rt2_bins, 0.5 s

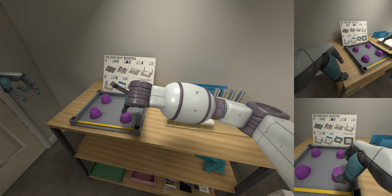R 728 13 131, 27 43 -86, 86 -50 2, 72, tips 21 12 154, 29 104 155, 6 104 155. L 825 523 190, -28 -50 -82, -88 48 0, 25, tips 21 -26 154, 22 -90 155, 9 -54 93. Base. Head -9 36. Camera 232 -13 534, 80 -12 -59, -15 -99 0

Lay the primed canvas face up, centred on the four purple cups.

0 127 127 134 128 128 128 97 128 125 128 127 131 128 128 122 127 128 128 128 128 128 128 201 128 128 128 128 128 128 128 128 128 128 128 128 128 128
